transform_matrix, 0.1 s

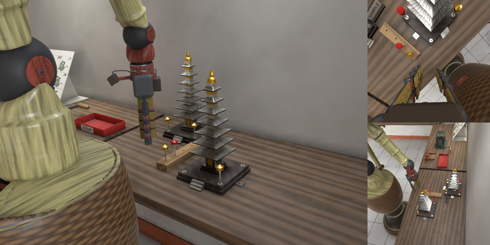R 376 42 146, -1 0 -100, -72 -69 1, 36. Base. Camera -257 -604 514, 73 59 -35, 61 -79 -5
matrix: 0.691 -0.723 -0.013 0.376 -0.723 -0.691 -0.005 0.042 -0.005 0.012 -1.000 0.146; gripper: 0.036
base: 0.000 0.000 0.000

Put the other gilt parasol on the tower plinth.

matrix: 0.876 -0.482 -0.002 0.421 -0.482 -0.876 0.007 0.051 -0.005 -0.005 -1.000 0.136
